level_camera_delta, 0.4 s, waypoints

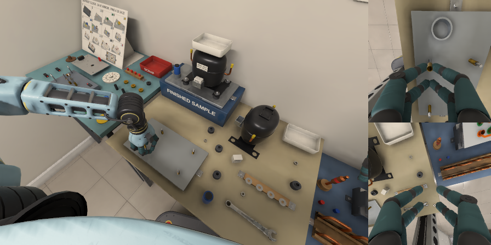R 437 345 95, -1 100 0, 63 1 -78, 24, tips 19 -20 131, 19 20 131, -19 20 131, -19 -20 131. L -143 519 265, 0 100 0, 58 0 81, 6, tips 19 11 131, 19 -11 131, -19 -6 131, -19 6 131. Base. Camera 1380, 0 80 59, 100 0 0

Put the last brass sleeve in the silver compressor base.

R500500500500500500499t500500500i500501500m500500500r500500500 L500517500500500500494t500493498i500510495m500510496r500491496 B500500500
